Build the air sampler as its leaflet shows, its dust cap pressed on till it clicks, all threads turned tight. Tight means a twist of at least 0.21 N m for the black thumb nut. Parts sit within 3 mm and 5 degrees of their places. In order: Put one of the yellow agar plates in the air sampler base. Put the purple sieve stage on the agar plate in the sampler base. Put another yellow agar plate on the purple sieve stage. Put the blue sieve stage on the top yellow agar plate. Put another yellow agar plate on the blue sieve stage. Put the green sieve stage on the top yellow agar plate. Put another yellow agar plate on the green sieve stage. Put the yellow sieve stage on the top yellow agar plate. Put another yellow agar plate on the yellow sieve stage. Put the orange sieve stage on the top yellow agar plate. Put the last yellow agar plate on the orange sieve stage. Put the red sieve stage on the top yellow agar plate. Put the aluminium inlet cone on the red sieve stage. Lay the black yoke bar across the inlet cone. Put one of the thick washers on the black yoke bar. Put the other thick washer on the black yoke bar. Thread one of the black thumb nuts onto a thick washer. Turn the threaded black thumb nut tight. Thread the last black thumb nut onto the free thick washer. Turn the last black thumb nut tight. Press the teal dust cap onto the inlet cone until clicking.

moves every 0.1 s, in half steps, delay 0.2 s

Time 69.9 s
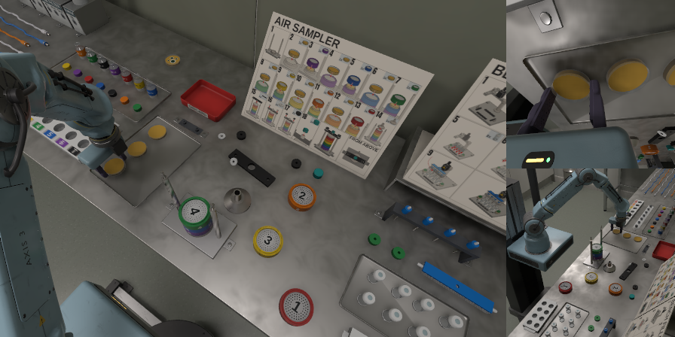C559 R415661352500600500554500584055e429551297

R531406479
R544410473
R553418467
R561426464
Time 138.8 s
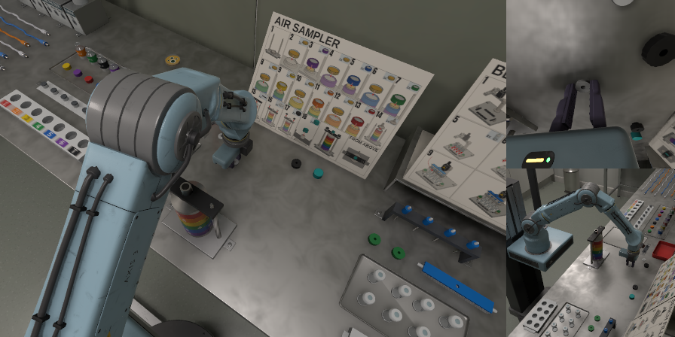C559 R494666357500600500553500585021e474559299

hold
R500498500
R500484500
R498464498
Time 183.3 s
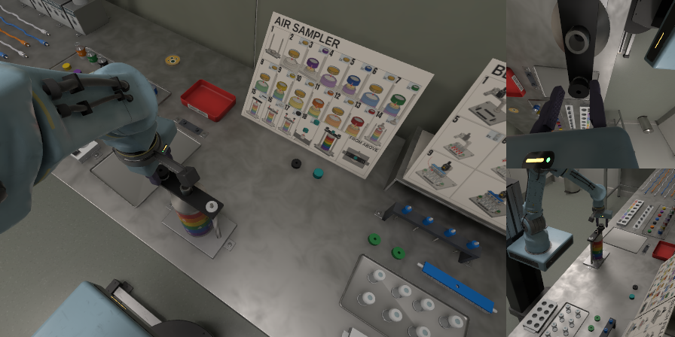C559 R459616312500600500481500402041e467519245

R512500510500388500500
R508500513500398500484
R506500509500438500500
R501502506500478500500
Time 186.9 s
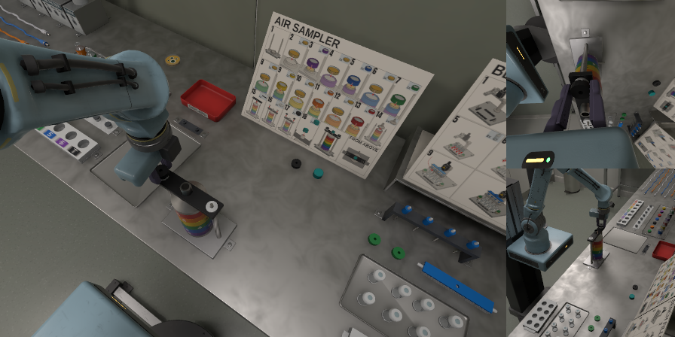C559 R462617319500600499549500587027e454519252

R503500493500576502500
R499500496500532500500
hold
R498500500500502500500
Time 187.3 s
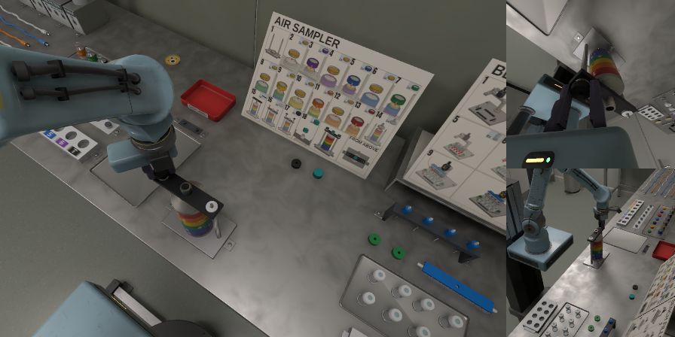C559 R463617317500600500594500533027e452518251

R500500498500518500500
R499500496500542500500
R499500494500556500500
R499500492500560500500
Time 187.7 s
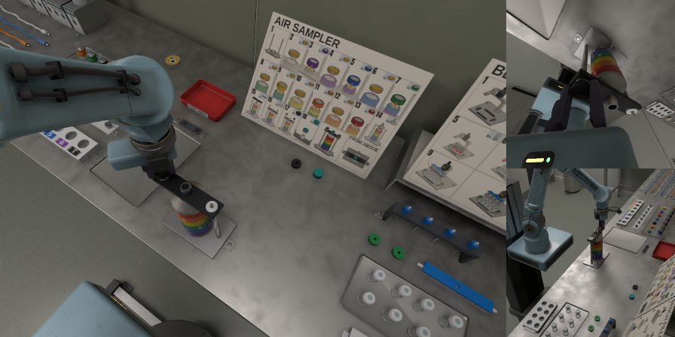C559 R463617317500600500597500525027e451518251

R499500492500544500500
hold
hold
hold
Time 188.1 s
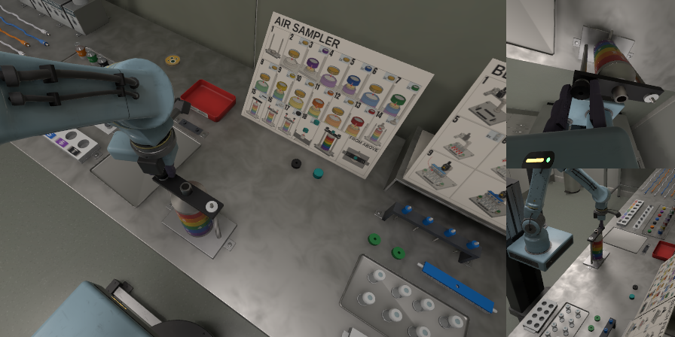C559 R463617316500600500599500490027e450518250

hold
R500500500500500500514
R504500499500496500500
R503500504500470500500
R501500508500440500500
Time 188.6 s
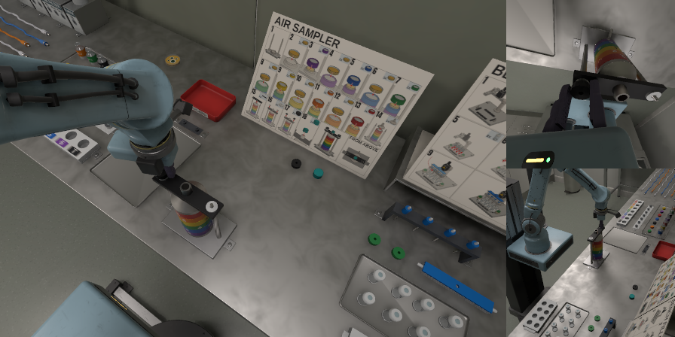C559 R463617316500600500599500486032e450518250

R497500509500428500500
R493500507500432500479
R495500505500458500500
R496500503498486500500
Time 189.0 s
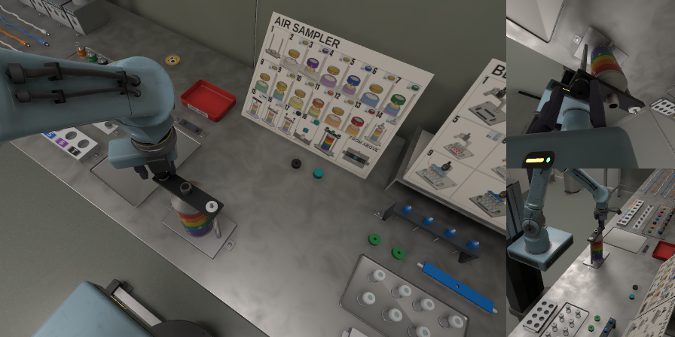C559 R463617317500600500596500528041e451518251

hold
R498500500500500500500
hold
R498500500500502500490
R498500500500512500500
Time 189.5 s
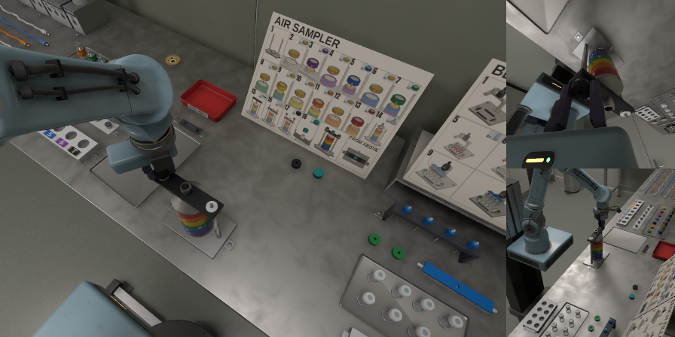C559 R463617317500600500592500540027e452518252

R500500498500524500500
R500500498500528500500
R499500496500528500500
hold
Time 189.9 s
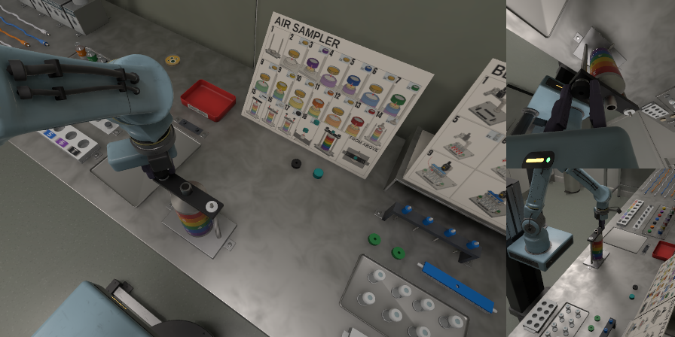C559 R463617317500600500595500533027e451518252

R500500498500508500500
hold
hold
hold
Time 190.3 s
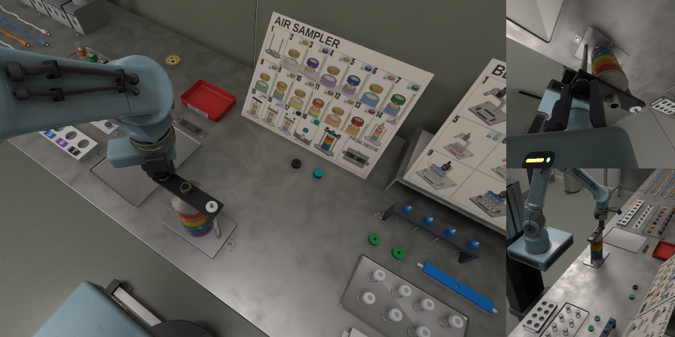C559 R463617317500600500598500521026e451518251

R500500498500502502510
R500500498500502500509
hold
R498500500
R500498500
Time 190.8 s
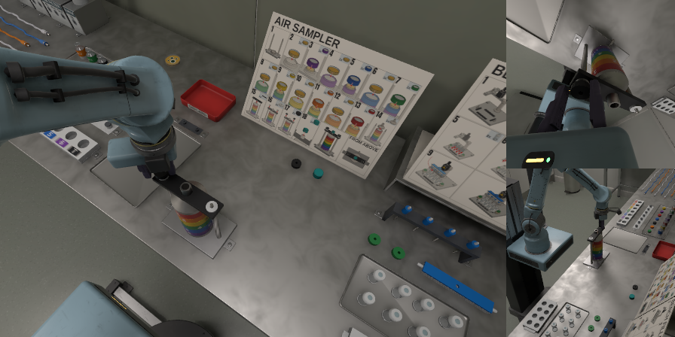C559 R463617317501600500598500520035e451518251

R500496500
R502486502
R504470501500498502500
R522466513500478500500
R550472532500450500500
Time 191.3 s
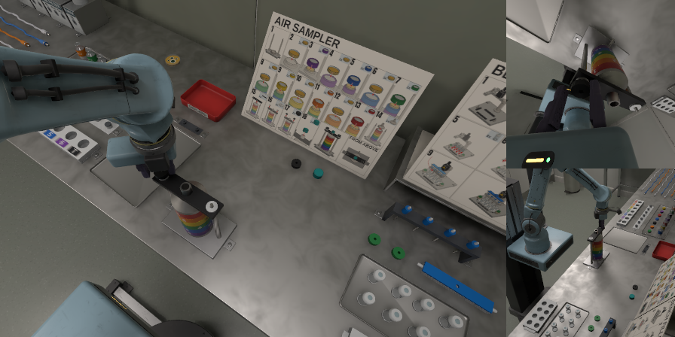C559 R463615317500600500598500520035e451518251

R573494549500428500500e543518538
R582520554500416500500e557528554
R582538554500416500504
R579548552500416498500
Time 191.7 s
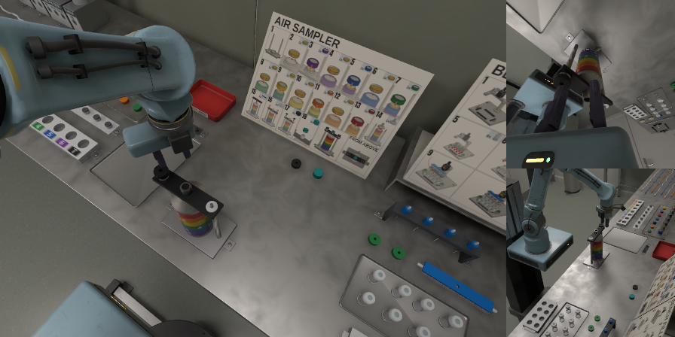C559 R473610323500600500586500552035e456519254

R581554550500414498500
R579554548500414500500
R578556546502414500500
R578556544502414500500
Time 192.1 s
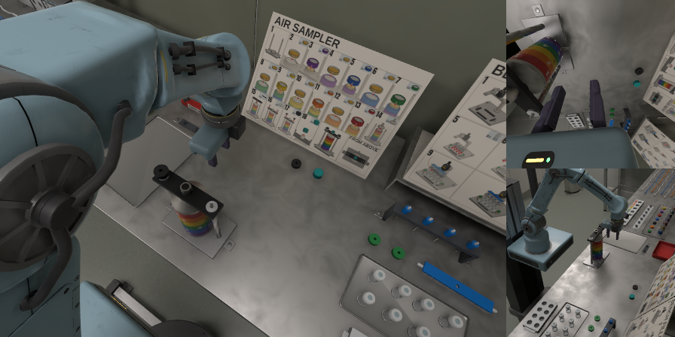C559 R489618333500600499545501589040e470528267

R580556544500412498500
R580556544500412498500e578572534
R580558542500412500500
R581560536502416500500
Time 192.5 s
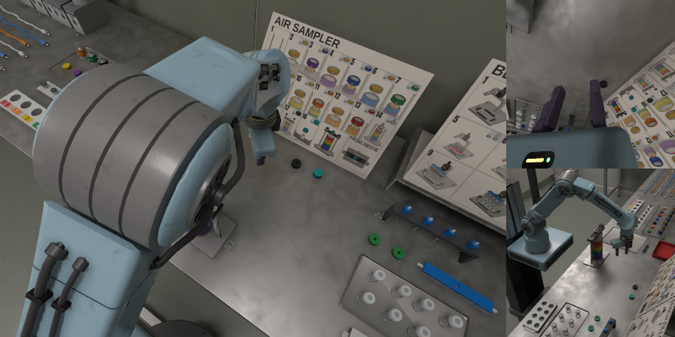C559 R509632344500600500473500596040e486541276

R572566533502422498500
R563574528500432498500
R544570519500452500500
R522556509502478500500
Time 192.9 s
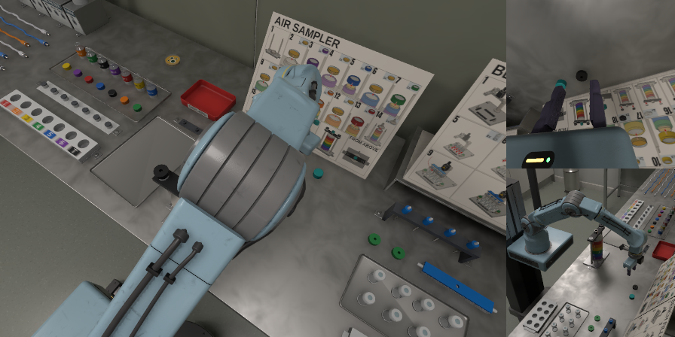C559 R526645352500600500421500561040e501559282

R505534503502494498500
R498514502
R500502500500500500500
R500498500
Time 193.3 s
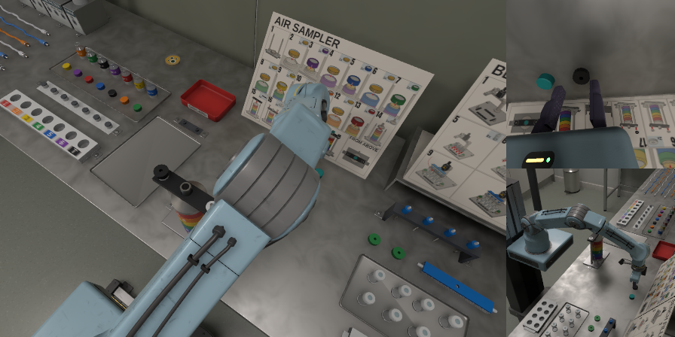C559 R532658355500600500409500542040e507570286

hold
hold
hold
hold
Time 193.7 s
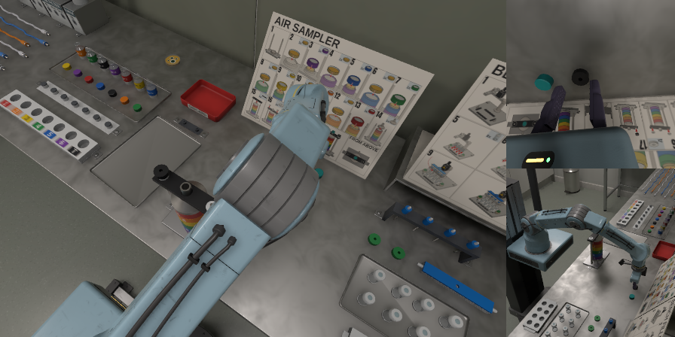C559 R532658355500600500409500542039e507570286

R500514500
R502528502
R502534502
R500528500500500500485
R502516498
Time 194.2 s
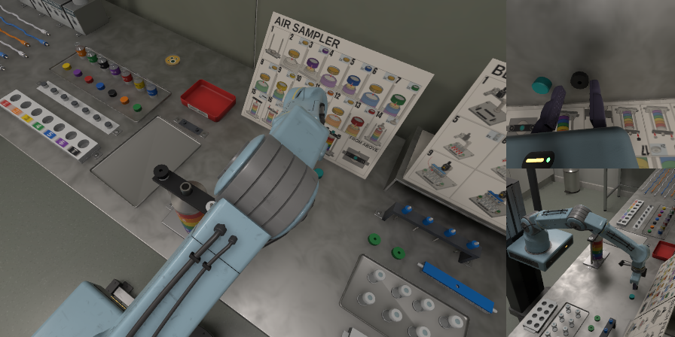C559 R532661355500600500409500542039e507572287

hold
hold
R502500500500500500495
hold
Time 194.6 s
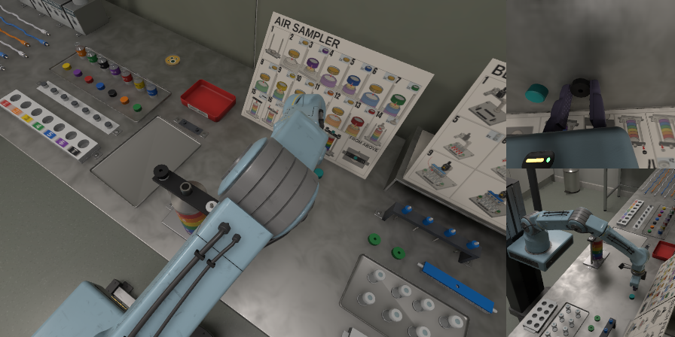C559 R532665355500600500409500542028e508574288

R500500500
R498496500
R498482500
R497462496500496500500
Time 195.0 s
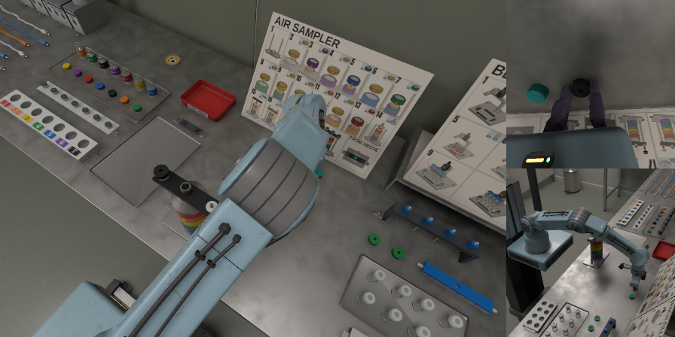C559 R533665355500600500409500542027e508574288

R485438480500476500500
R470422462500456500500
R457418446500438500500e494418436
R449428437498426500500e495422430
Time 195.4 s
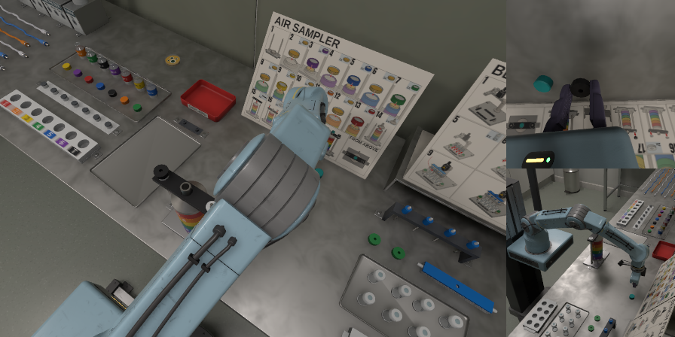C559 R531657353500600500406500535027e507568285

R447434434498420500500
R444434430500414500500
R446436428500412500500
R448438427498414500500
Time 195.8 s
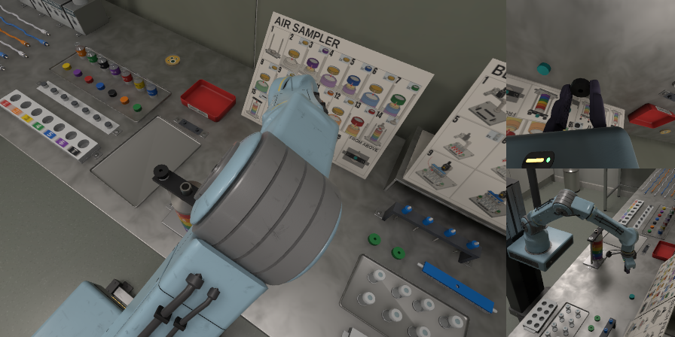C559 R521640340500600500402500482027e504550270

R448438429498412502500
R448434429498410502500e475450419
R448432427498408500500e470452418
R448434431498410500500
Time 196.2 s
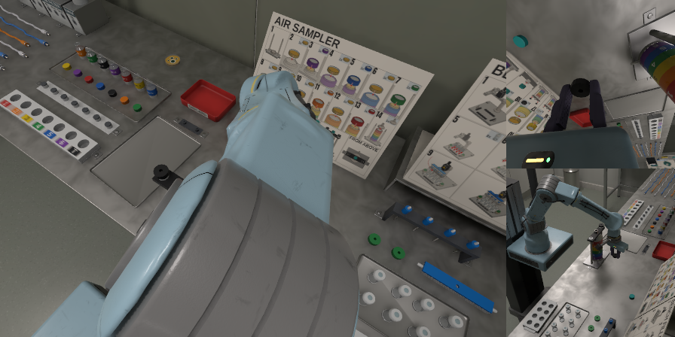C559 R509626325500600500434501425027e499535253

R451436435498412502500
R451438437498412502500
R452454439498412502500e461472431
R450470441498410502500e473482435
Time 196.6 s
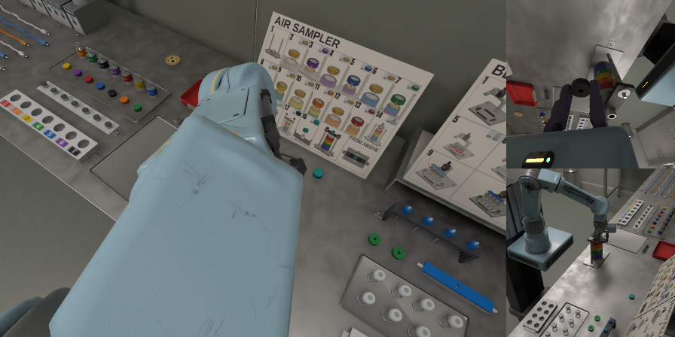C559 R497611309501600500498500400027e490525236

R465496457498438502500
R485524482500474502500
R498528498500492502500
hold
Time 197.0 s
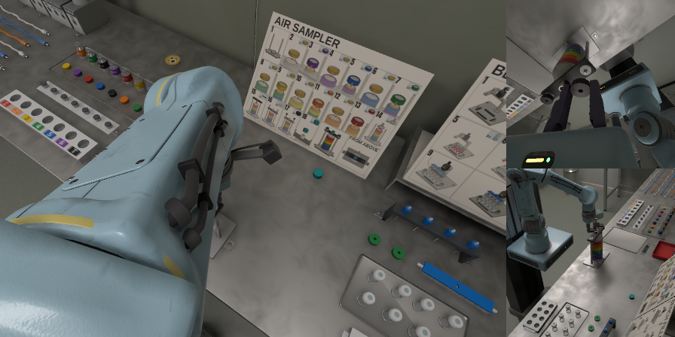C559 R488604298501600500552500415027e483520223

hold
hold
hold
hold
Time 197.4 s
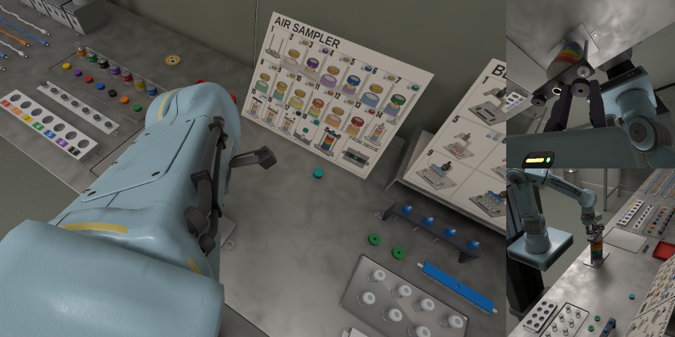C559 R487608297500600500558500419027e485521224

hold
R500512500
R500524500
R500526500
R500520500
R500516500
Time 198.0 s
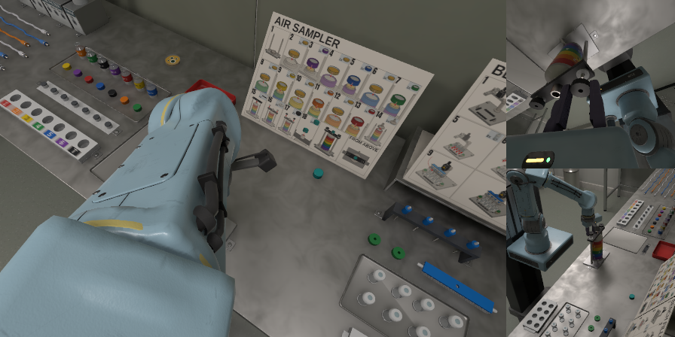C559 R487611297500600500558500419027e486522225

R500512500
R500508500
hold
hold
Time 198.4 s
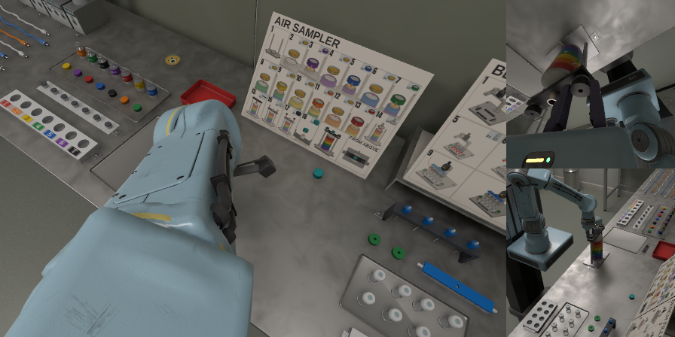C559 R487615297500600500558500418027e488523226

R493504497500550500500
R489504496500598500500
R486504498500614498500
R486504500500614500500
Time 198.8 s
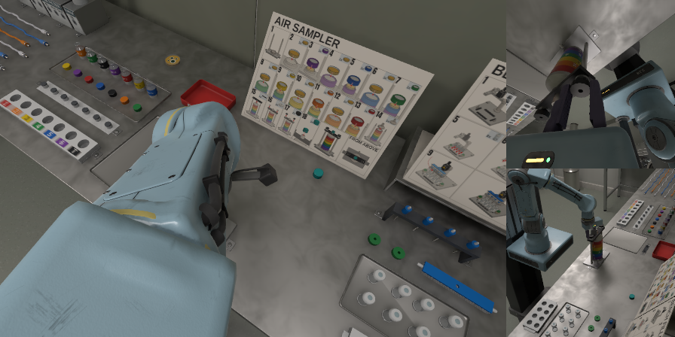C559 R486615296499600501535501406027e485522226

R486502504500610500500
R489502506498610500500
R489502508500608500500
R491502509500606500500
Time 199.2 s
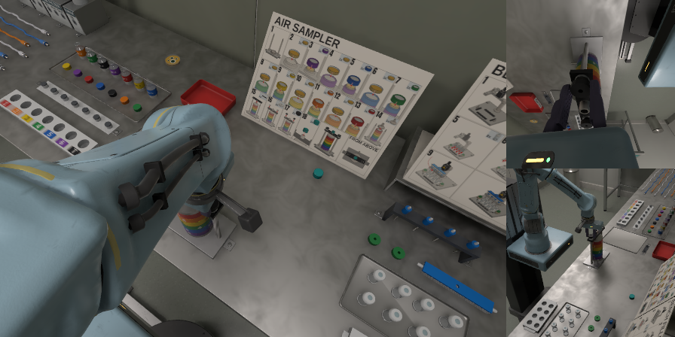C559 R484615297500600500453500412027e473517230

R494502511500604500500
R496502513500604500500
R498502512500602502500
R500502512500604502500
